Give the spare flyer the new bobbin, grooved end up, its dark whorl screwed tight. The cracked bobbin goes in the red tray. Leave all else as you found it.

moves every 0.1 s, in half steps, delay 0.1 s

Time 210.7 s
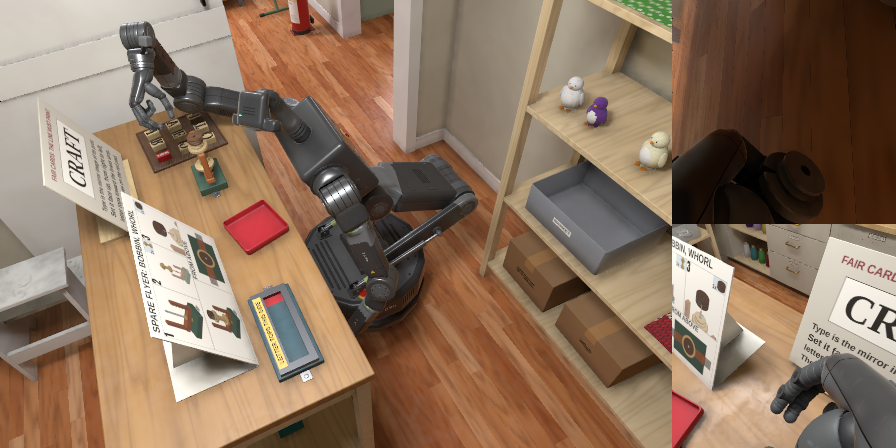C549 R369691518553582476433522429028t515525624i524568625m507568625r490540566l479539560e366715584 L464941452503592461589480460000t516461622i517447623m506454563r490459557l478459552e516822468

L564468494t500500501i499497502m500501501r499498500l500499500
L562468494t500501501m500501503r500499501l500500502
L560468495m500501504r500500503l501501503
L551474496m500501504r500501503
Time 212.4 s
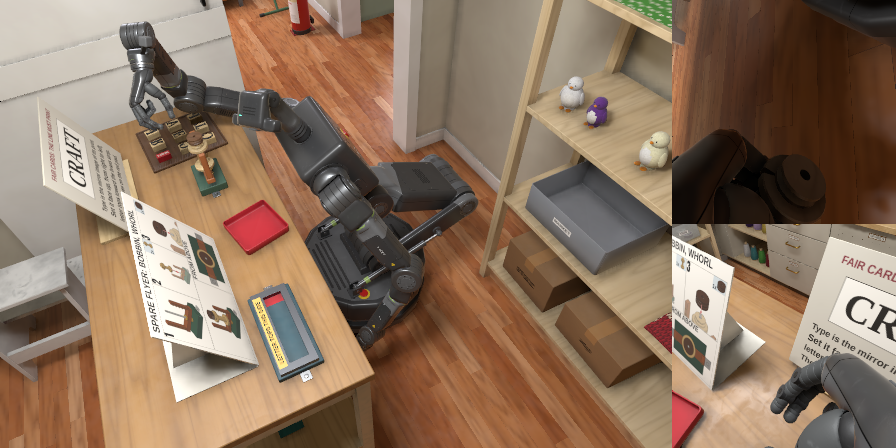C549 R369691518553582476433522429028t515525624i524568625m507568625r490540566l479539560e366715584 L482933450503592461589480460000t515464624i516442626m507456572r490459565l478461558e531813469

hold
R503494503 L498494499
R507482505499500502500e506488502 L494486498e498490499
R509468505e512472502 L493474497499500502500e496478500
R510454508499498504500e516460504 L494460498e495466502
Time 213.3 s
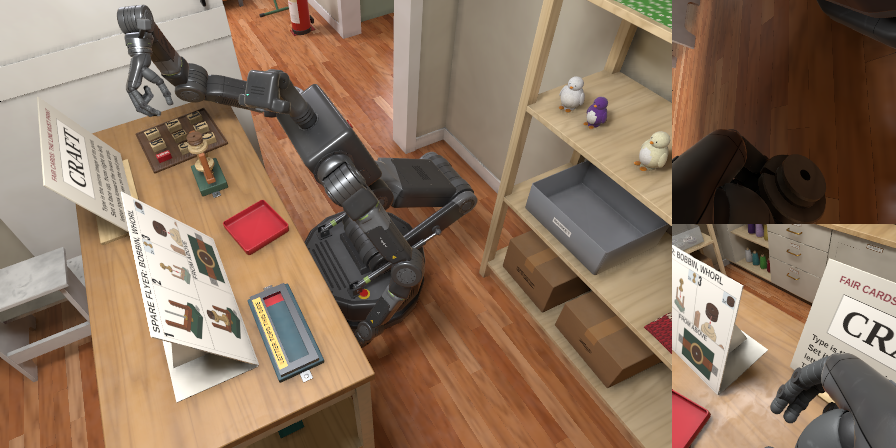C549 R371678519551582476433520428028t515525624i524568625m507568625r490540566l479539560e373700584 L480921449502592461589481460000t515464624i516442626m507456572r490459565l478461558e532800468

R499456502e518454503 L499454502e496454500
R501456503e518456503 L501456503e495456502
R501454503e520452503 L500454500e497454501
R501456503e518454503 L500456500e495456502
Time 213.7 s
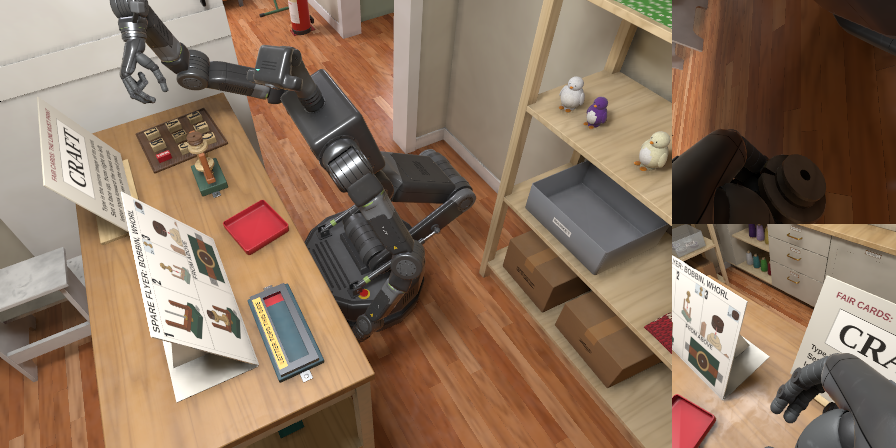C549 R371668519552582476433521428028t515525624i524568625m507568625r490540566l479539560e377690585 L480911449502592461589481460000t515464624i516442626m507456572r490459565l478461558e531791469

R499458502e518456503 L502456501e495456502
R499456502e519454501 L501454503e497454503
R499458502e518456503 L504456501e494456504
R499456502e519454501 L503456503e497456503
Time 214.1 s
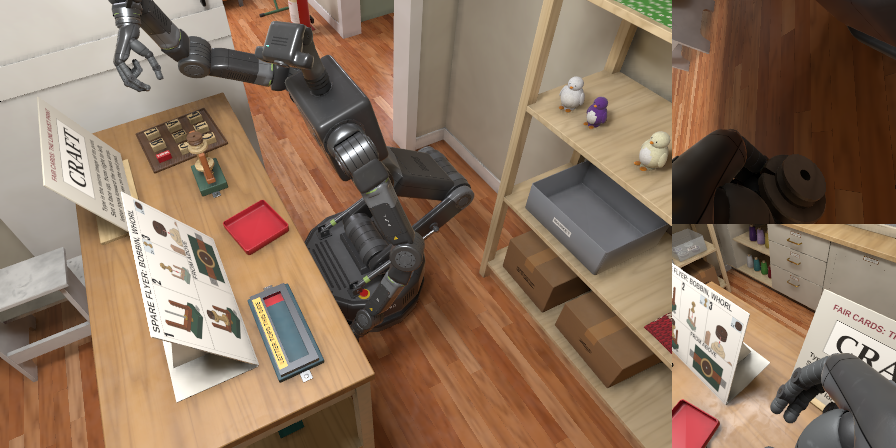C549 R371659519551582476433521428028t515525624i524568625m507568625r490540566l479539560e381680585 L480902449502592461589481459000t515464624i516442626m507456572r490459565l478461558e530782469

R497456501e520452499 L501454503e497456501
R499458502e518454498 L503456503e497456503
R499460502e517456500 L504456501e495456502
R497458501498502499500e518454498 L504456501e495456502
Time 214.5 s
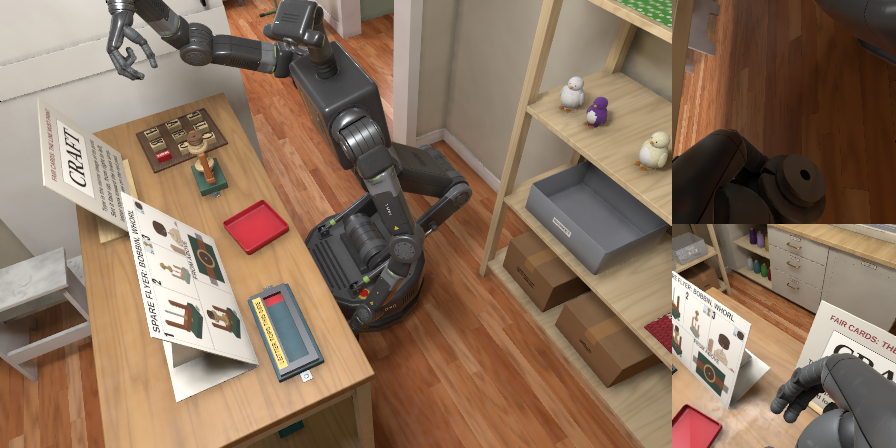C549 R371651519552582476433521428028t515525624i524568625m507568625r490540566l479539560e385670584 L480894450502592461589481460000t515464624i516442626m507456572r490459565l478461558e530773470

R497458501e519454496 L504456501501500498500e495456502
R497462501e517456496 L504458501e494458504
R497466501500500500500e517458496 L504462501e488460508
R496476500e512470496 L503472503e482468513
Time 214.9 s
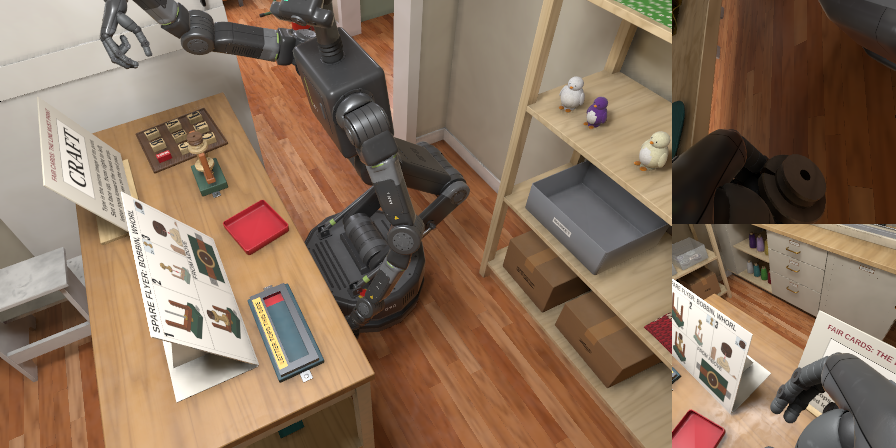C549 R370643518552582475433521429028t515525624i524568625m507568625r490540566l479539560e389661584 L481885450503592461589480459000t515464624i516442626m507456572r490459565l478461558e528764471

R497488501501500498500e507484494 L503484503501500498500e486482510
R497498503e503496493 Le495494502
L502498501
R499496502
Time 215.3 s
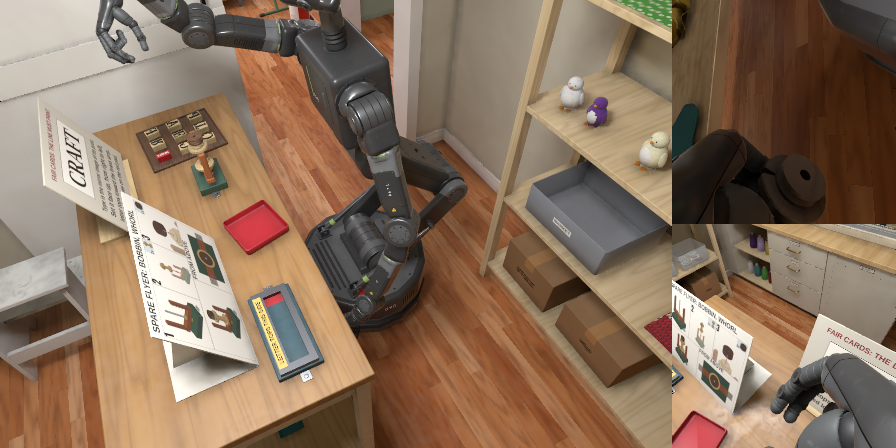C549 R369642518553581476433522429028t515525624i524568625m507568625r490540566l479539560e389660583 L482883450504592461589480459000t515464624i516442626m507456572r490459565l478461558e526762473

hold
hold
L508476501498504499500
L516454502499510497500
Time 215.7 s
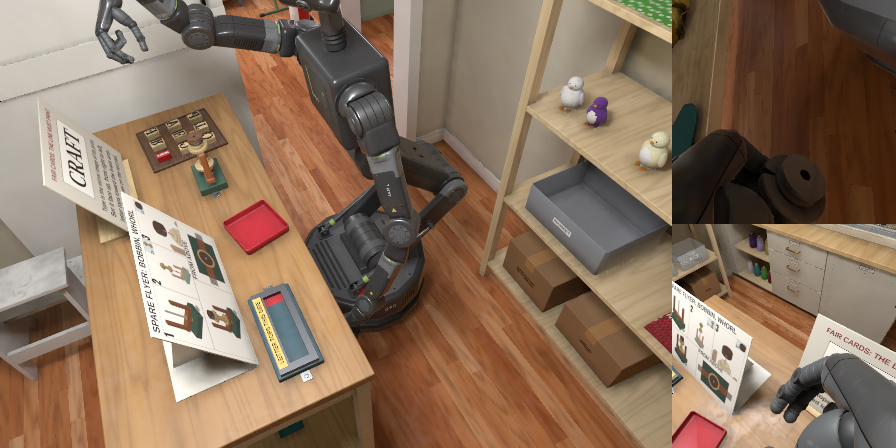C549 R369641518553581476433522429028t515525624i524568625m507568625r490540566l479539560e390660582 L482883450503592461589479459000t515464624i516442626m507456572r490459565l478461558e528761472

L534430506501512492500
L546414513502512488500
L559408518504508484500
L566408518504502482500
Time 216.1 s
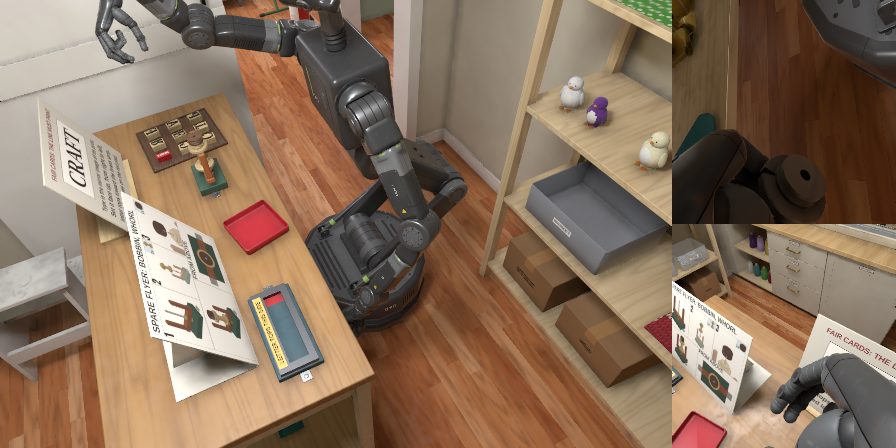C549 R369641518553581476433522429028t515525624i524568625m507568625r490540566l479539560e390660582 L489868452506592461584474452000t515464624i516442626m507456572r490459565l478461558e541745454

L570410513505496481500e527406429
L571410505504494478500e518408436
L568412496501492475500
L564410488498490471500
